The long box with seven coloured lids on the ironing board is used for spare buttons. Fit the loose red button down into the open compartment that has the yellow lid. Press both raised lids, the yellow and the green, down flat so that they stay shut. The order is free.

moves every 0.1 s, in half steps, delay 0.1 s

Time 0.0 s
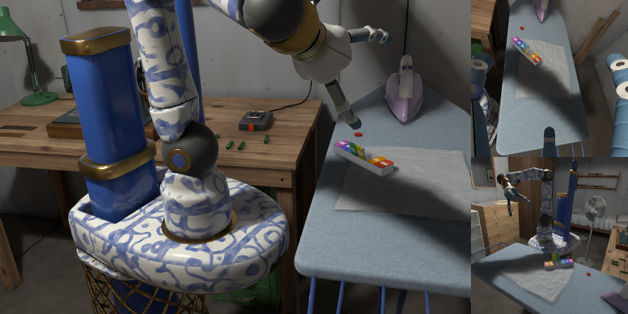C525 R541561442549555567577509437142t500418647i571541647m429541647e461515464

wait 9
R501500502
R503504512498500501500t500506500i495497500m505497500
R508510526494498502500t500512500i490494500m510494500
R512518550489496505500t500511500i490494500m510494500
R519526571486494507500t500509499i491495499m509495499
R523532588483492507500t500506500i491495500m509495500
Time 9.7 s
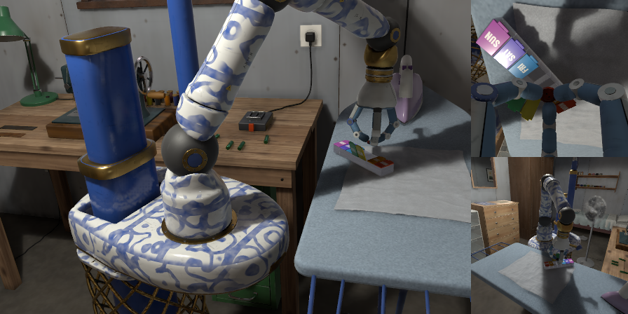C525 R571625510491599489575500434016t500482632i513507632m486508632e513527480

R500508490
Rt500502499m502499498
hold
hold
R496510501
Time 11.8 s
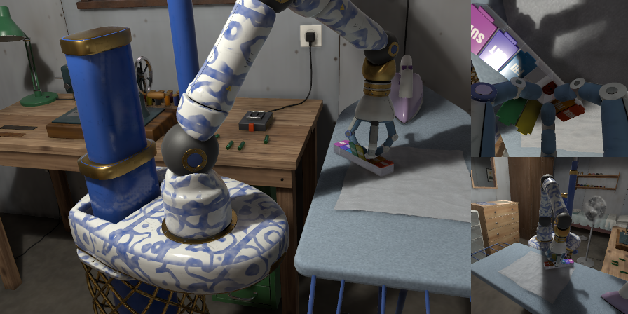C525 R570630509493599491573499431020t500480632i514508632m484507632e511526479

R499458498523522480500t500487503i515509505m486510505
R498456497523522480500t500486509i516510511m485510511
R499456498523522480500t500483513i514508512m486509512
R499458498524524479500t500482510i516509509m484509509
R497458499523524477500t500484505i516510505m484510505
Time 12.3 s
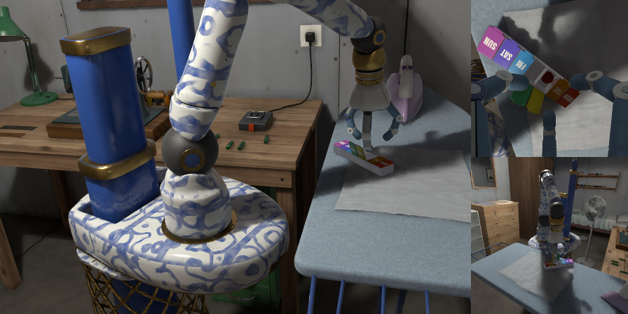C525 R570619509511599510558502418068t500458644i536521643m464521643e495518472

R497458502521522478500t500484501i517510502m483510502
R497458507523522480500t500481500i517510501m483510501
R495462511524522479500t500480500i516509500m484509500
R492474520523524477500t500481500i516509500m484509500
R489488527523524477500t500486500i512507500m488507500
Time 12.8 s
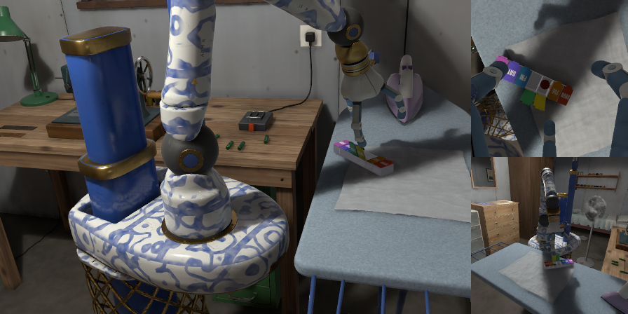C525 R570609511535590525540510409126t500429647i561535647m439535647e478515470

R489510527523522480500
R489524519521520481500t500497500
R492526510517514486500
R496518501512510489500
R498510497506506494500
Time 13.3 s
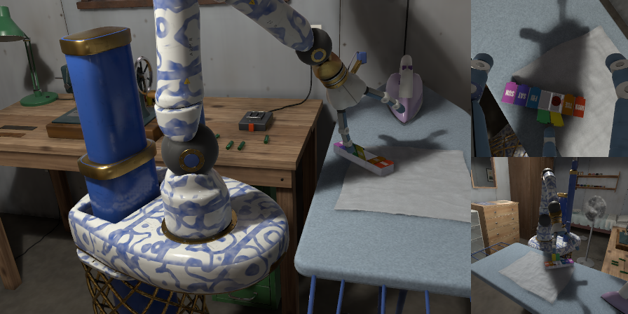C525 R568612516553578533526521406142t500418647i571541647m429541647e474514469

hold
hold
hold
R512490507
R523480513
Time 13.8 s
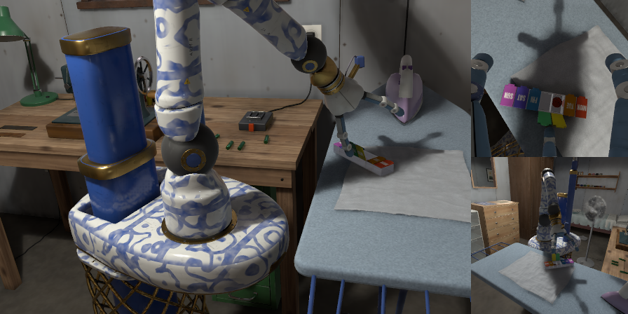C525 R568612516556577533525522406142t500418647i571541647m429541647e474514469

R527480515
R523486513
R522494514
R525500515
R526508516
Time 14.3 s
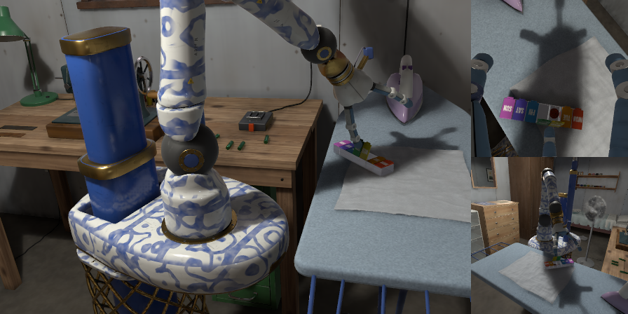C525 R574609520555577532525522406142t500418647i571541647m429541647e480515470

R525514515
R524518508
R520520501
R514516495
R508514494
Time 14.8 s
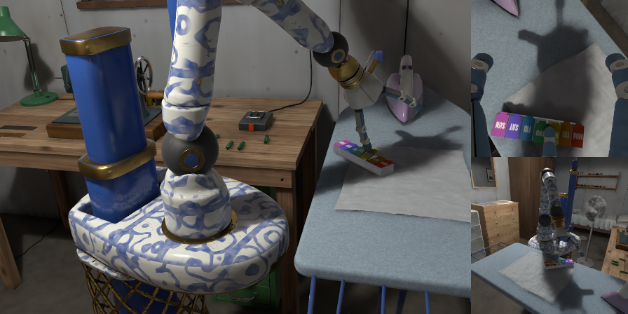C525 R581613522555577533525522406142t500418647i571541647m429541647e488516472

R504514495
R502514499
R500512500
R502510503m498502499
Rm497504498
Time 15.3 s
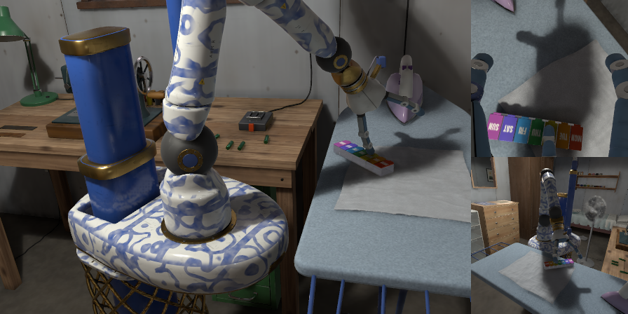C525 R581615520555578532524522405142t500418647i571541647m432538648e489516472

Rm496504497
R502506506m495505497
R502496506
R502484506m494506497
R498482511
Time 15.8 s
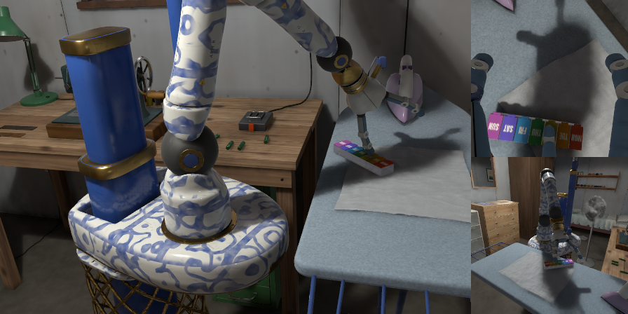C525 R581615521555577532525522406142t500418647i571541647m429541647e488516472

R491488516m499500500
R491500518m502498501
R491506518
R493512512
R498516504
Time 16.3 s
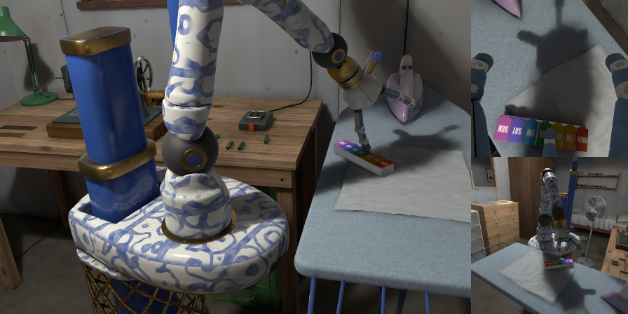C525 R579614525555577532525522406142t500418647i571541647m428542646e488516473

hold
R500506500
hold
Rm499501500
hold
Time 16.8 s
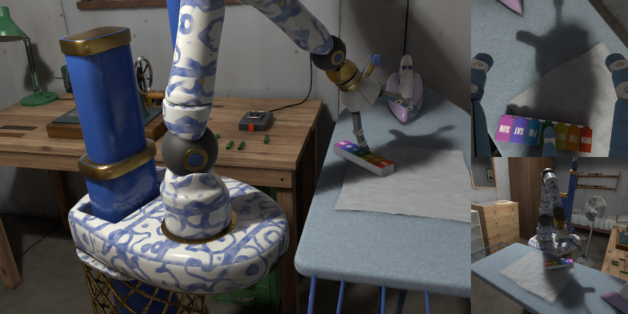C525 R579615524555577532525522406142t500418647i571541647m430540647e488516474

Rm498501500
R501496502
R501486502
R501476502m498501499
R497468499m500500499
R492454496m501500500
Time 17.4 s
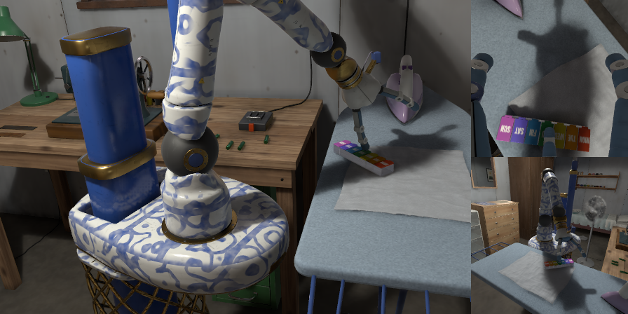C525 R579612525555577532525522406142t500418647i571541647m428541647e485516473

R483440490
R473436485
R469440482
R473456485
R481470489
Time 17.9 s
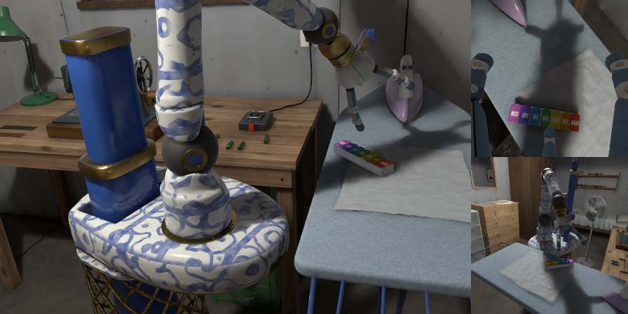C525 R573597521556576533525522406142t500418647i571541647m429541647e471514468

R491486494
hold
hold
hold
hold
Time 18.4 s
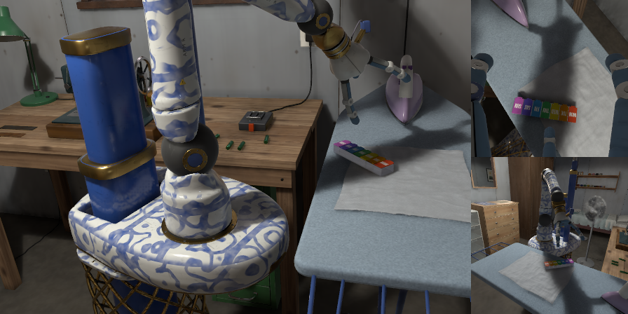C525 R572594520555577533525522406142t500418647i571541647m429541647e469514468

hold
hold
hold
hold
hold
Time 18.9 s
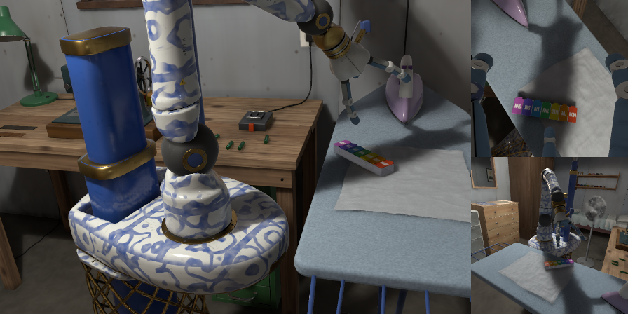C525 R572594520555577533525522406142t500418647i571541647m429541647e469514468

done
